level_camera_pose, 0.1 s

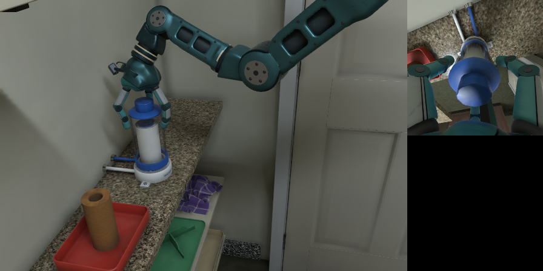R -166 438 859, 0 100 0, 88 0 47, 89, tips 0 -53 153, 45 26 153, -46 26 153. Base. Camera 608, -2 50 87, 100 5 0
R458610465500600500588500547089t500500500i500500500m500500500 B500500500

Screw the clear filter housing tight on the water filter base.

R458610465500600500557500582090m499500500
